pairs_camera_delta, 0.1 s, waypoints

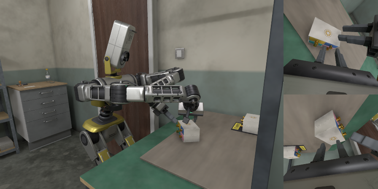R 244 125 841, 19 61 77, -96 -2 26, 36. L 171 136 872, 72 69 -5, 3 -11 -99, 29. Base. Camera 434, -3 -98 -21

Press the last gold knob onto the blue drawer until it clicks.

R: position x=-20 y=-11 z=-11 rotation rx=+0.0 ry=+0.5 rz=+0.2 | L: position x=+8 y=-22 z=+16 rotation rx=+0.2 ry=+0.0 rz=-0.2 grip=+40 | base forward=+0 left=+0 turn_left=+0.1
